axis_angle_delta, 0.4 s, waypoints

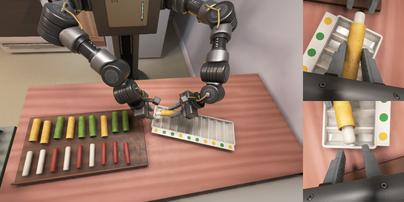R 657 30 81, 8 49 -87, 99 -17 0, 30. L 672 125 91, -10 -56 -82, -99 17 0, 27. Base. Camera 932 -93 725, -46 19 -87, 21 97 10

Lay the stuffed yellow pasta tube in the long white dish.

right position: 1.7 0.5 0.0; rotation: -0.01 0.35 -0.94 0.3
left position: 0.0 0.1 0.0; rotation: -0.49 -0.80 0.34 0.2; gripper: 2.3
base: 0.0 0.0 0.0
